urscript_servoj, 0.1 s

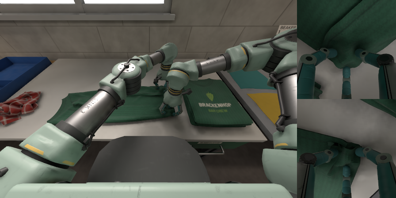R joints 109 29 -117 119 -106 79 71, 416 -117 839, 0 0 -100, -99 15 0, 43, tips 0 -29 147, 26 15 147, -26 15 147. L joints 90 -19 -96 25 129 -106 -22, 603 -98 838, 0 0 -100, 16 99 0, 43, tips 0 29 147, 26 -16 147, -26 -15 146. Torso joints 263. Base. Head 0 49. Camera 104 -2 1296, 66 0 -75, 0 -100 0
servoj([1.8987, 0.5006, -2.0410, 2.0766, -1.8514, 1.3870, 1.2453]) # right
rq_move(178) # right
set_thumb([0.000, -0.029, 0.147]) # right
set_index([0.026, 0.015, 0.147]) # right
set_middle([-0.026, 0.015, 0.147]) # right
servoj([1.5719, -0.3233, -1.6669, 0.4374, 2.2435, -1.8539, -0.3814]) # left
rq_move(177) # left
set_thumb([0.000, 0.029, 0.147]) # left
set_index([0.026, -0.016, 0.147]) # left
set_middle([-0.026, -0.015, 0.146]) # left
set_torso([0.263])
set_base([0.000, 0.000, 0.0000])
set_head([0.0002, 0.8497])

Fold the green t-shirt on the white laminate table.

servoj([1.8924, 0.4931, -2.0410, 2.0667, -1.8499, 1.3857, 1.2435]) # right
rq_move(195) # right
set_thumb([0.000, -0.023, 0.147]) # right
set_index([0.022, 0.012, 0.147]) # right
set_middle([-0.021, 0.012, 0.147]) # right
servoj([1.5724, -0.3002, -1.6706, 0.4868, 2.2407, -1.8457, -0.3581]) # left
rq_move(193) # left
set_thumb([0.000, 0.023, 0.147]) # left
set_index([0.022, -0.013, 0.147]) # left
set_middle([-0.022, -0.013, 0.146]) # left
set_base([0.000, 0.000, 0.0002])
